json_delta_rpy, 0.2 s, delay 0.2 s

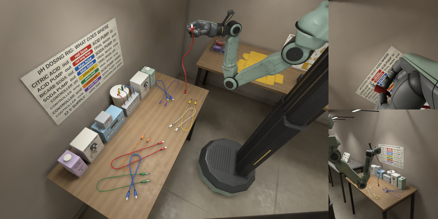R 599 8 1506, 44 90 0, 89 -44 -9, 3, tips 23 40 129, 24 69 130, 8 54 76, -14 52 68. Base. Camera 458 912 1976, 18 -60 -78, -95 -32 3

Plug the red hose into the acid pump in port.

{"arm": {"position": {"x": 0.2, "y": -1.2, "z": -0.4}, "grip": 0.00}, "base": {"forward": -1.7, "left": 0.0, "turn_left": 0.4}}
